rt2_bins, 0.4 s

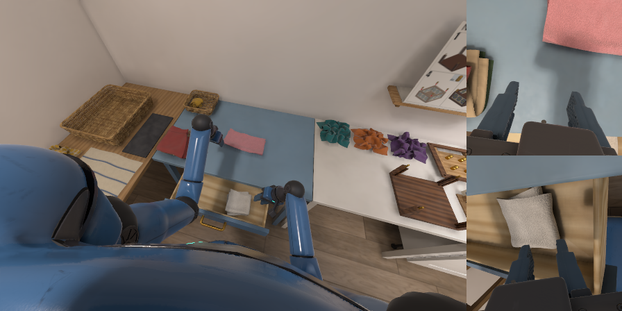R 398 -31 793, 0 48 -87, 0 -87 -48, 30. L 589 248 925, 38 -2 -93, -14 -99 -3, 62. Base. Camera 98 19 1594, 54 15 -83, 27 -96 0

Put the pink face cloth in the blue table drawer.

0 128 128 128 128 128 128 172 128 128 102 128 128 128 87 128 128 128
